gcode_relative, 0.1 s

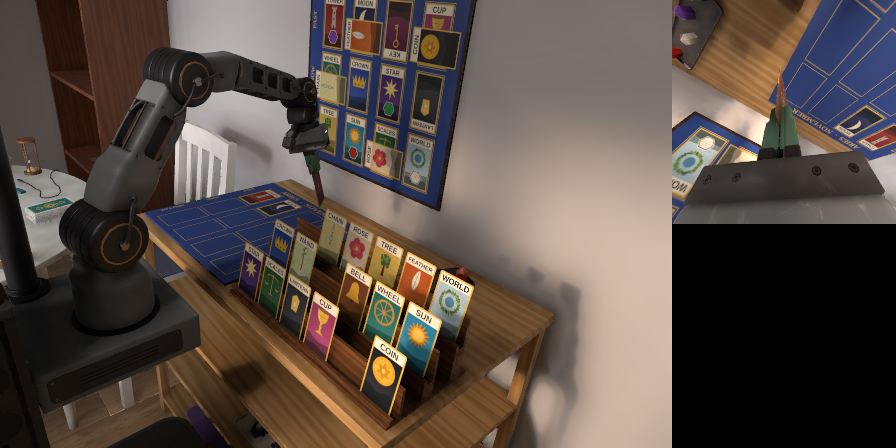R 593 59 226, 15 -21 -97, -60 76 -26, 0. Base. Camera -162 -832 635, 62 65 -44, 75 -66 6

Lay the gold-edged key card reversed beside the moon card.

G91 G1 X11.4 Y15.8 Z-11.1 A-0.6 B-0.6 C7.3 S0.1
